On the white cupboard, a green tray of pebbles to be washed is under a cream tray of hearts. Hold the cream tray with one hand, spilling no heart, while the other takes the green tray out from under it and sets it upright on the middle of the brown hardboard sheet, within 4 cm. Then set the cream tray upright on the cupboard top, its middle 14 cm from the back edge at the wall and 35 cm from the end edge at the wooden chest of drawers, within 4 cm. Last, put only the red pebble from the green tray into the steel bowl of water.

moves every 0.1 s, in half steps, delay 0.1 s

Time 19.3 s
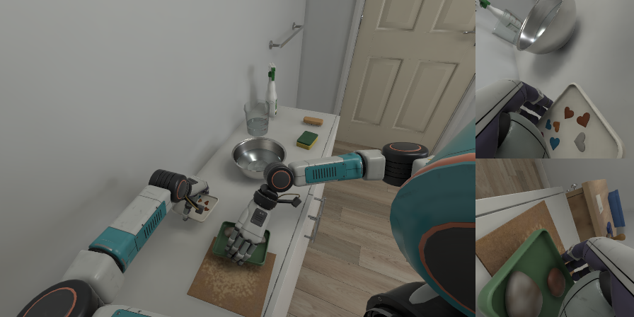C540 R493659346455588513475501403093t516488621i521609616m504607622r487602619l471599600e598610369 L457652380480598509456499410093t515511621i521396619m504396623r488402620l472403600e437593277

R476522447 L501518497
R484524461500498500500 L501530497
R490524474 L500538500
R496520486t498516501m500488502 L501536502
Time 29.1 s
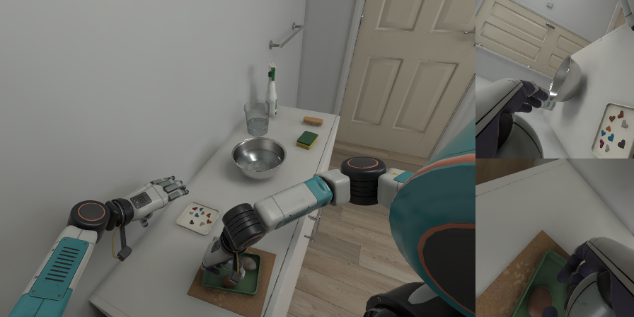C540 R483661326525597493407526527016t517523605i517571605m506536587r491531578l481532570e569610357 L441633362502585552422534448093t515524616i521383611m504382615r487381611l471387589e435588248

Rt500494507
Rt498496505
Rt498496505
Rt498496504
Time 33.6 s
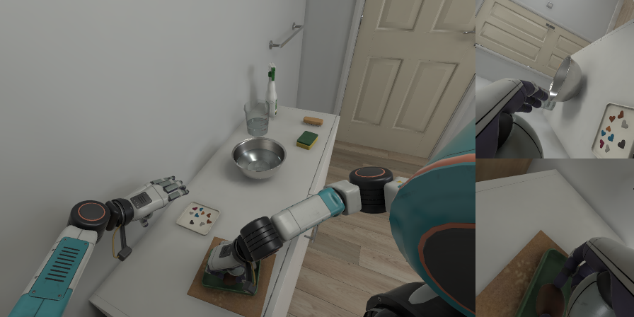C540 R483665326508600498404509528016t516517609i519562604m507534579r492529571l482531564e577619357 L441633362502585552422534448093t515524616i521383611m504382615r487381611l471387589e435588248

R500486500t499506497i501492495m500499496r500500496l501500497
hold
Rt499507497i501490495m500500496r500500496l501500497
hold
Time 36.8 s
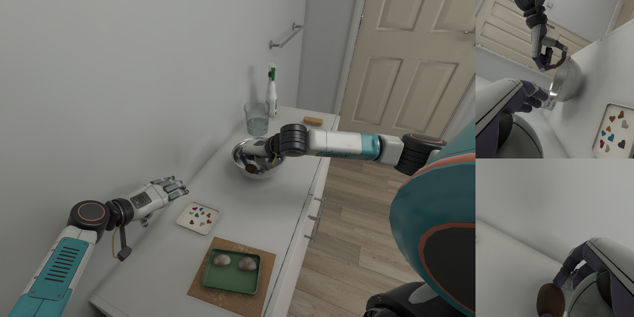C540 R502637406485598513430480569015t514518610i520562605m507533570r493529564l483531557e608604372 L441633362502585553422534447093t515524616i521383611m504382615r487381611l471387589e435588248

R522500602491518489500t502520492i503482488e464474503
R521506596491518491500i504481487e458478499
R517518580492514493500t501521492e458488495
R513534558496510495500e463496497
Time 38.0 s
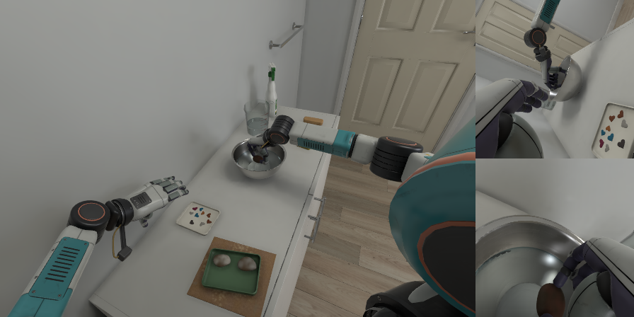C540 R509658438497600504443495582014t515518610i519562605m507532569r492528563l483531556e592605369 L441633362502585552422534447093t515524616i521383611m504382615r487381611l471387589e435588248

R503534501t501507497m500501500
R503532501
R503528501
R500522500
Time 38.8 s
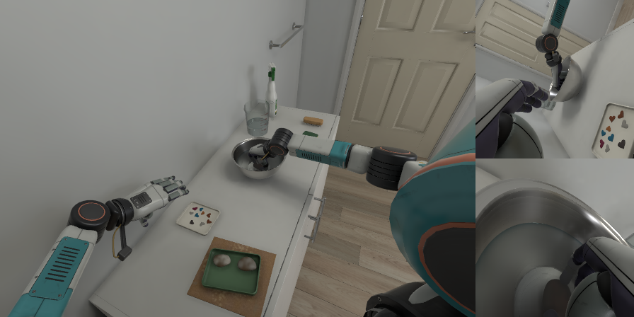C540 R509668438497600505443495582014t517518610i518562605m507533570r492528563l483531556e590610367 L441633362502585552422534448093t515524616i521383611m504382615r487381611l471387589e435588248

hold
hold
hold
R501498497
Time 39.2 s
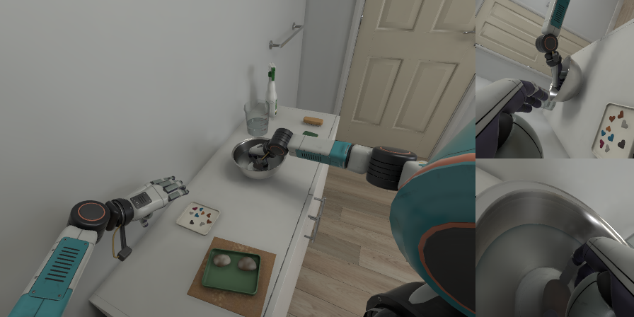C540 R509668438497600505443495582014t517518610i518562605m507533570r492528563l483531556e590610367 L441633362502585552422534448093t515524616i521383611m504382615r487381611l471387589e435588248

R500498496
hold
hold
hold
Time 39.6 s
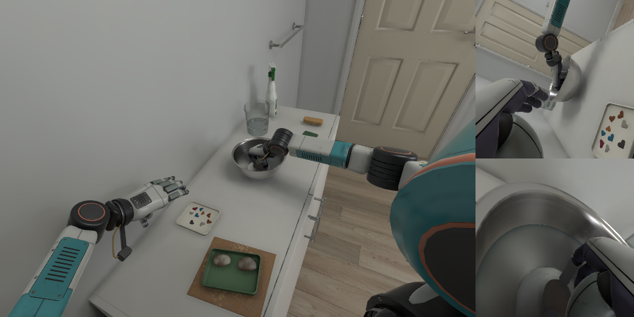C540 R509668437497600505443494582014t517518610i518562605m507533570r492528563l483531556e590610367 L441633362502585552422534448093t515524616i521383611m504382615r487381611l471387589e435588248

Rt499506497i501493497m500500502r500501501l500500502
Rt499502498i500503502m500500506r500501505l501500506
Rt498496499i497515505m500502513r499502512l500501508
R500500500t498494500i497519505m500502509l500502512
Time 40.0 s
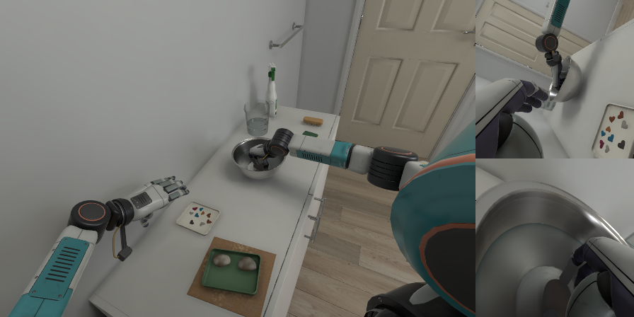C540 R509668437497600505443495582015t516518610i518563605m507532571r492529565l482531558e591610367 L442633362502585552422534448093t515524616i521383611m504382615r487381611l471387589e435588248

R498500501t499494500i497517503m500503509
Rt500497500i499508501m499503507r500501503
R497492499r500501502l500501503
R500484500
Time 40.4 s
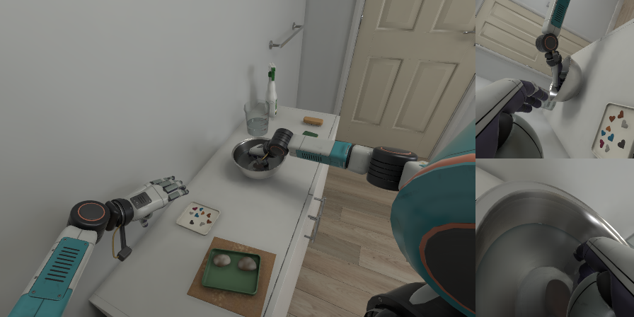C540 R509668437497600505443495582031t515513609i515582610m507535584r491531577l482532568e590610367 L441633362502585552422534447093t515524616i521383611m504382615r487381611l471387589e435588248

R502474499m500500501
R504468498 L502498499
R503460501e512478512
R503450501
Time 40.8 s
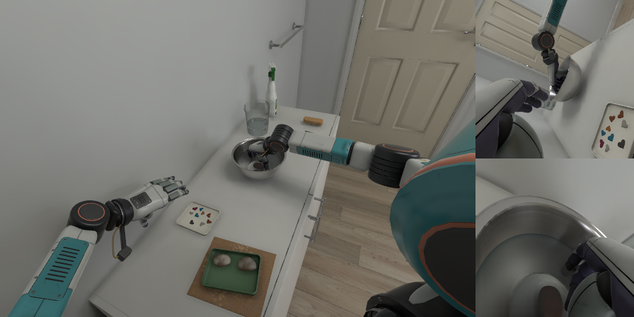C540 R509663437497600505443494582032t515513609i515582610m506536587r491532578l482533570e592608368 L441633362502585552422534447093t515524616i521383611m504382615r487381611l471387589e435588248

R500442500
R501438497
R502436499
R502438499501500502500
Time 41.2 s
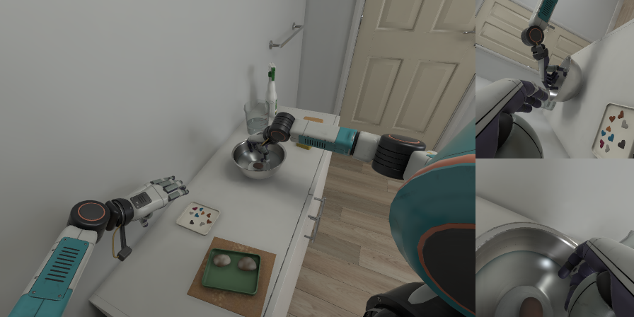C540 R509652437497600505443494582032t515513609i515582610m506536587r491532578l482533570e594603370 L441633362502585552422534448093t515524616i521383611m504382615r487381611l471387589e435588248

R504438494507500506500
R508438488513500509500
R513438485519500513500e555490510
R513442481523500516500
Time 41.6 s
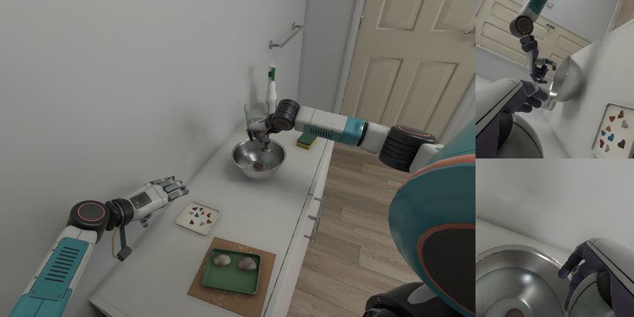C540 R510638436493599510444488582032t515513609i515582610m506536587r491532578l482533570e600599372 L441633362502585552422534448093t515524616i521383611m504382615r487381611l471387589e435588248

R513448481523500516500
R511456482519500513500
R509466487514500511500
R505478491510500507500
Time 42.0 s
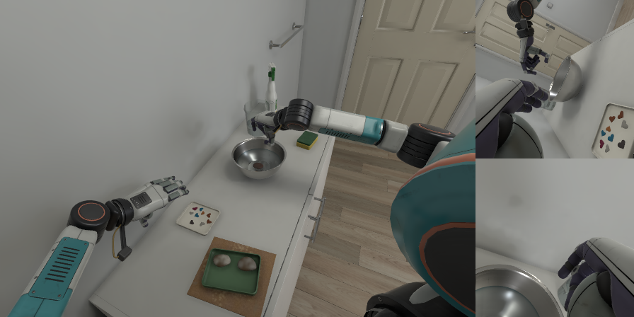C540 R512626433482595526446468578032t515513609i515582610m506536587r491532578l482533570e611599373 L441633362502585552422534448093t515524616i521383611m504382615r487381611l471387589e435588248

R503488497506500504500
R501494497
hold
hold
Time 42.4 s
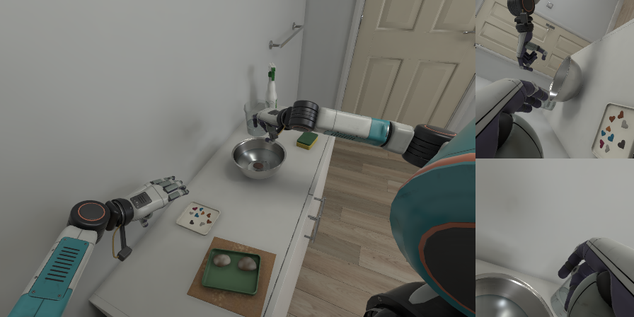C540 R513623432479593531447462576032t515513609i515582610m506536587r491532578l482533570e614600373 L441633362502585552422534448093t515524616i521383611m504382615r487381611l471387589e435588248

hold
hold
hold
hold
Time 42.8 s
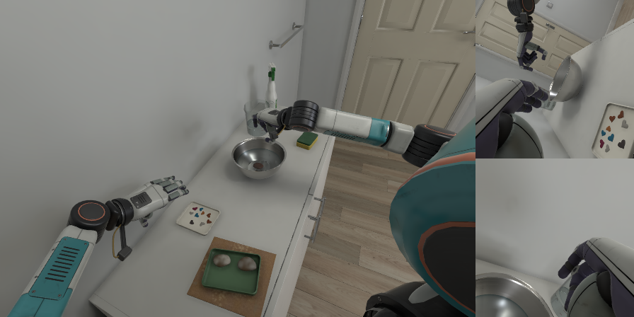C540 R513623432479593531447463576032t515513609i515582610m506536587r491532578l482533570e614600373 L441633362502585552422534447093t515524616i521383611m504382615r487381611l471387589e435588248

hold
hold
hold
hold
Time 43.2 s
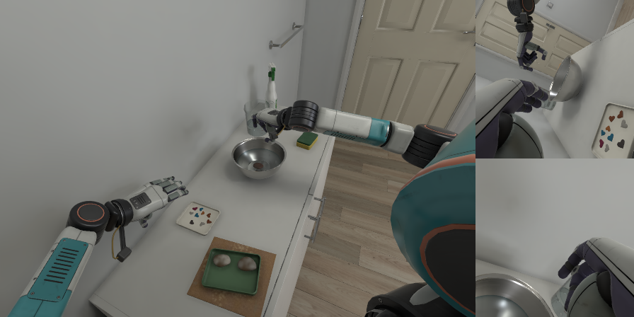C540 R512623432479593531447463576032t515513609i515582610m506536587r491532578l482533570e614600373 L441633361502585552422534447093t515524616i521383611m504382615r487381611l471387589e435588248

hold
hold
hold
hold
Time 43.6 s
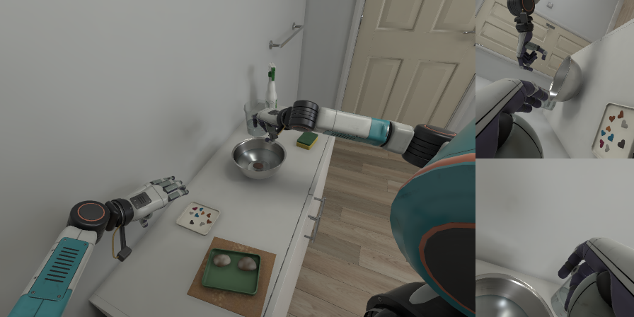C540 R512623432479593531447463576032t515513609i515582610m506536587r491532578l482533570e614600373 L441633362502585552422534447093t515524616i521383611m504382615r487381611l471387589e435588248

hold
hold
hold
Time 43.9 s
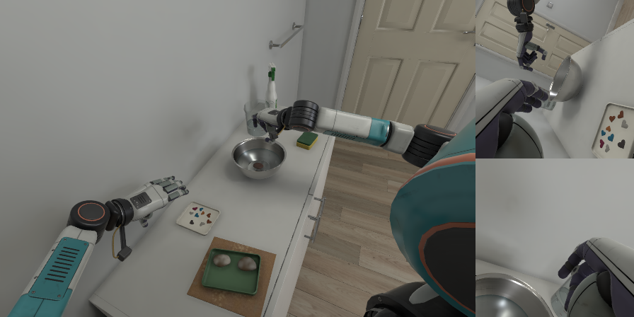C540 R512623432479593531447463576032t515513609i515582610m506536587r491532578l482533570e614600373 L441633362502585552422534447093t515524616i521383611m504382615r487381611l471387589e435588248

hold
hold
hold
hold
hold
hold
hold
R502498499
hold
R498500501
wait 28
R504498500
hold
hold
R499500498
hold
hold
hold
R499498498
hold
hold
hold
hold
L501498497
R500498500
hold
R500498500
hold
hold
hold
hold
hold
hold
hold
hold
hold
hold
hold
hold
hold
hold
hold
hold
hold
R503498497
hold
hold
R503498501
hold
hold
hold
L498498496
hold
hold
hold
hold
hold
hold
hold
hold
hold
hold
hold
hold
R500500500 L500500500
R498500501 L499500498
hold
hold
hold
L503498501500502500500
hold
hold
L499500498
hold
hold
hold
hold
hold
hold
hold
hold
hold
hold
hold
hold
hold
hold
hold
L502498499
hold
L501498497
R500498500
R501500502
hold
R502498499
hold
hold
hold
hold
hold
hold
hold
hold
hold
hold
hold
L501498497
hold
L500500500
L498500501
done
